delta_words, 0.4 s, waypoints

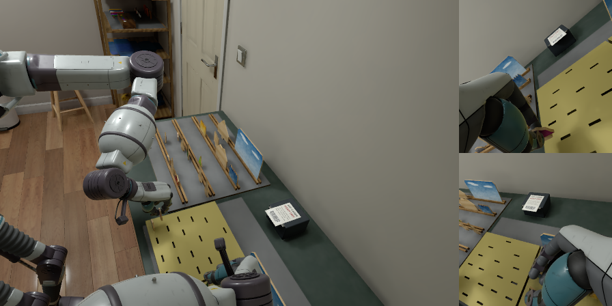R 31 651 345, -56 76 33, 77 34 53, 19, tips 21 38 153, 30 78 154, 6 78 154. L -165 749 608, 0 98 21, -83 12 -54, 0, tips 21 -47 153, 25 -68 154, 9 -55 79. Base. Camera 881, 6 62 78, 100 -9 0

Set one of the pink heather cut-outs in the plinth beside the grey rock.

R left 1 down 1 near 1 tipaway 0 close 1t500500501i500500500m500500501 L left 6 down 36 near 51 ccw 1t501492498i501508497m500501500 B500500500
